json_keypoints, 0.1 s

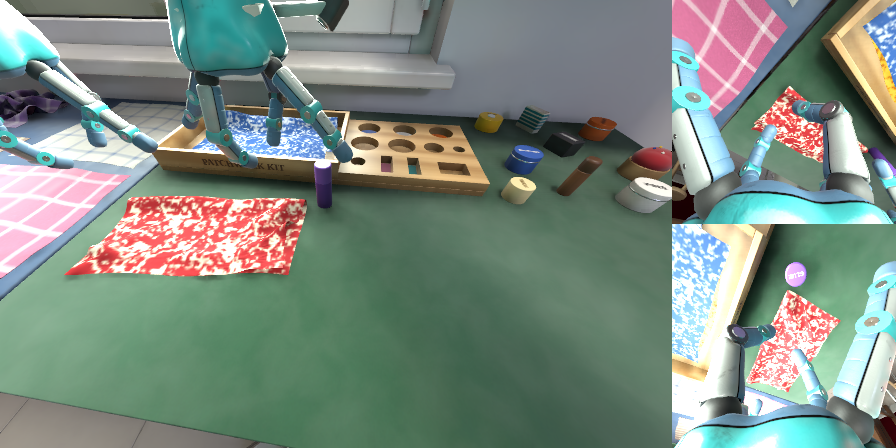R 391 38 880, 2 -2 -100, -86 50 -3, 29, tips 0 -21 123, 96 0 108, 0 21 123, -95 0 109. L 430 247 874, 1 0 -100, 96 -28 1, 29, tips 0 21 123, 96 0 108, 0 -21 123, -95 0 109. Base. Head -8 48. Camera 155 -11 1005, 66 -9 -74, -14 -99 0
{"right": {"points": [388.7, 39.7, 999.8, 412.4, 25.6, 880.4, 370.1, 50.3, 879.2], "thumb": [0.0, -21.3, 123.0], "index": [96.4, 0.0, 108.2], "middle": [0.0, 21.1, 122.9], "ring": [-95.4, 0.0, 109.3]}, "left": {"points": [428.7, 247.0, 993.5, 453.6, 240.1, 873.8, 406.4, 254.0, 873.3], "thumb": [0.0, 21.2, 123.1], "index": [95.9, 0.0, 108.3], "middle": [0.0, -21.4, 123.1], "ring": [-95.2, 0.0, 109.5]}, "base": [0.0, 0.0, 0.000], "head": [-0.141, 0.836]}

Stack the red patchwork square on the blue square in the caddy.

{"right": {"points": [388.9, 39.8, 999.9, 412.6, 25.7, 880.6, 370.6, 50.3, 879.3], "thumb": [0.0, -21.4, 123.0], "index": [95.8, 0.0, 107.9], "middle": [0.0, 21.0, 123.0], "ring": [-97.1, 0.0, 107.7]}, "left": {"points": [424.8, 237.5, 989.1, 448.8, 230.1, 869.2, 402.1, 245.5, 869.0], "thumb": [0.0, 20.8, 123.0], "index": [96.0, 0.0, 108.2], "middle": [0.0, -21.2, 123.1], "ring": [-96.9, 0.0, 108.3]}}
